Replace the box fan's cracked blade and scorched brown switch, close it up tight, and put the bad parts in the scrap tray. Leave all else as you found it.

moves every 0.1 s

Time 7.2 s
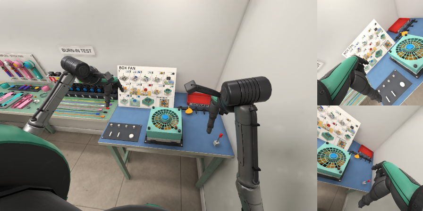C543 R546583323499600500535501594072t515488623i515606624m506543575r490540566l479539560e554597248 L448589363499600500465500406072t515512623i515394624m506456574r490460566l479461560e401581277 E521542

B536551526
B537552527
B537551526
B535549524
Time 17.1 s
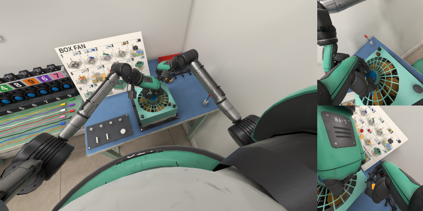C559 R506624362500600500429500570002t519535607i518559610m506545562r490541556l478541551e573592280 L493626338501600501404501473005t518468606i518438607m506457574r490460566l479461560e427585263 E485559

Rr500502499
Lt499510504
Lt499505502i499497502
Lt500500499i500502499m500500499r500500499l500500499
Lt500495498i501507497m500500497r500500497l500500497
Lt501490497i502511496l501500497
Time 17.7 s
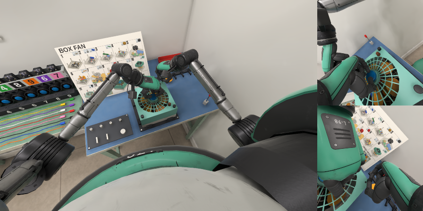C559 R506624362500600500429500570002t519535607i518559610m506545562r490543556l478541551e573592280 L493626338501600501404501473004t518467603i518440605m507457573r490460565l479461558e427585263 E485559

Lm500500497r500500497
R500501502 Lt501496500i501504500m500500497r500500497l501499498
R499501502 Lt500501503i499499503m500500497l500500498
Lt500504503i499497504m500500497r500500497l500500498
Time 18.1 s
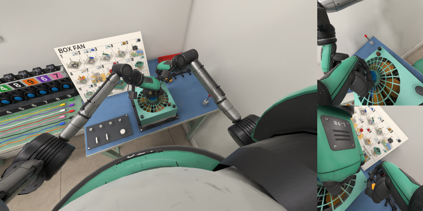C559 R506624362500600500429500570002t519535607i518559610m506545562r490543556l478541551e572591280 L493627338501600501404502473000t518459601i520445602m507457569r490460561l479460555e427585262 E485559

Lt500505503i499496504m500500497l500500498
Rt501520487 Lt500507504m500500497r500499497l500499498
Li499496504m500499498r500499499
L495503498t500507504i499495504m500499500
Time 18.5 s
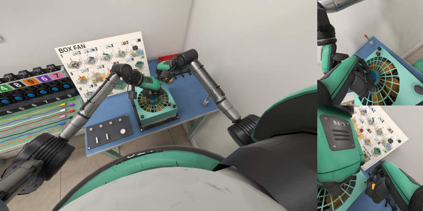C559 R506624362500600500429500570002t518535607i518559610m506545562r490543556l478541551e572592280 L493627338502600501404502473000t518460602i519444603m507456565r490459558l479460553e428585262 E485559

L493490498t499509506i498493505m500500504r500500502l500500502
R497494499 L484482494500498501500t499510504i498492504m500501507r500501506l500501506
R493482496 L468481489500496500500t499507501m500501508
R483479487 L455489483500494500500r500500504
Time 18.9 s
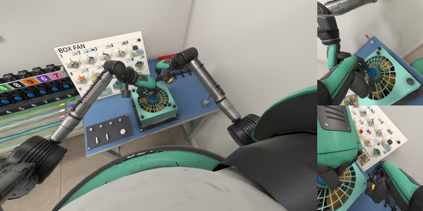C559 R505621361500600500429500570002t518535606i518559610m506545562r490543556l478541551e572591280 L486621334500600500404500470010t517471607i517435608m507457572r491460564l478461558e421584258 E485559

R469487476500501499500 L450495481500494500500i500499500
R459497469500503499500 L449497481499494500500r500500502l500500501
R457500468499503500500 L449498481499494500500
R457501468499503500500 L450498482499494500500
